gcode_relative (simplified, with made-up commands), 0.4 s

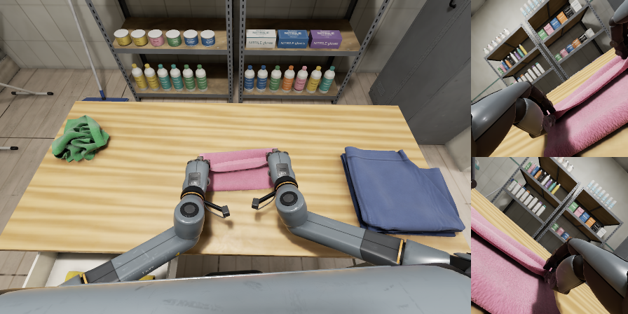R 496 -145 833, 53 -4 -84, 84 1 53, 0, tips 18 45 120, 25 60 125, 6 59 125, -13 53 121. L 477 76 834, 52 -4 -85, -85 0 -52, 0, tips 18 -44 120, 25 -61 125, 6 -59 124, -13 -54 121. Base. Head -3 58. Camera 119 -4 1487, 53 -3 -85, -5 -100 0

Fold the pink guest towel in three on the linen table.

T1 G91 G1 X-3.7 Y0.4 Z1.2 A0.5 B3.0 C0.0 S0.0
T1 M100 (thumb) -2.0 -21.2 9.4
T1 M100 (index) 1.0 13.1 5.2
T1 M100 (middle) 0.0 8.1 3.8
T1 M100 (ring) 0.1 5.1 0.0
T2 G91 G1 X-4.7 Y-0.8 Z0.7 A-0.5 B2.9 C0.0 S0.0
T2 M100 (thumb) -3.0 20.0 9.2
T2 M100 (index) 1.0 -12.1 5.1
T2 M100 (middle) 0.0 -8.2 3.6
T2 M100 (ring) 0.1 -5.1 0.0
